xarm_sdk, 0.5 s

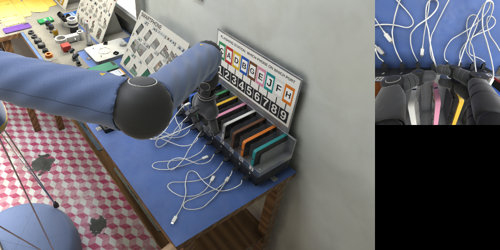R 757 -451 115, 13 15 -98, 2 99 15, 1, tips 0 -14 159, 15 6 160, -15 13 161. Base. Camera 108 -1206 1001, 45 60 -66, 81 -59 1
arm.set_servo_cartesian([756.5, -450.6, 115.0, 171.1, 7.4, 177.7])
arm.set_gripper_position(4)
arm.move_thumb(0.0, -14.0, 158.8)
arm.move_index(15.2, 5.7, 160.2)
arm.move_middle(-15.2, 12.9, 161.1)
base.move(0.0, 0.0, 0.0)

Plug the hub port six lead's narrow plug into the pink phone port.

arm.set_servo_cartesian([763.5, -451.9, 115.5, 171.2, 10.4, 177.7])
arm.set_gripper_position(0)
arm.move_thumb(0.0, -5.2, 153.7)
arm.move_index(15.2, -0.5, 156.4)
arm.move_middle(-15.2, 4.7, 156.9)
